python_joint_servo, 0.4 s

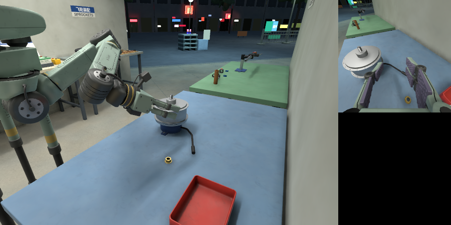R joints -65 118 82 134 119 106 -115, 694 119 977, 58 67 -47, 75 -66 -2, 56. Torso joints 571. Base. Camera 851 -433 1234, -24 87 -43, 96 26 0
arm.servo_j([-1.136, 2.063, 1.427, 2.343, 2.076, 1.853, -2.002])
arm.gripper.move(0.056)
torso.move(0.571)
base.move(0.000, 0.000, 0.000)

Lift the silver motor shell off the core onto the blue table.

arm.servo_j([-1.513, 1.900, 1.130, 2.320, 2.022, 1.656, -1.518])
